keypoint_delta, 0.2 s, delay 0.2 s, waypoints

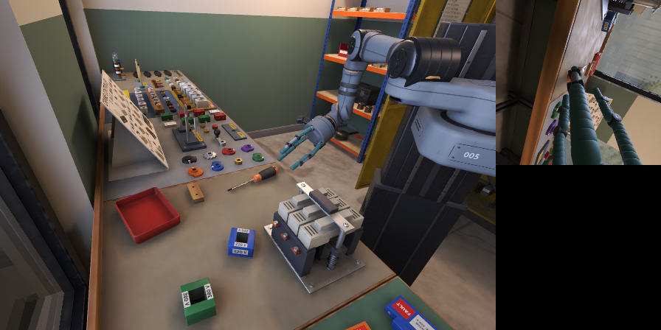R 156 442 742, -74 43 -51, 31 -45 -83, 66. Base. Camera 1345, 2 54 84, 100 -4 0

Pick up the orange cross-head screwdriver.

R496504498498492495497496503 B500500500
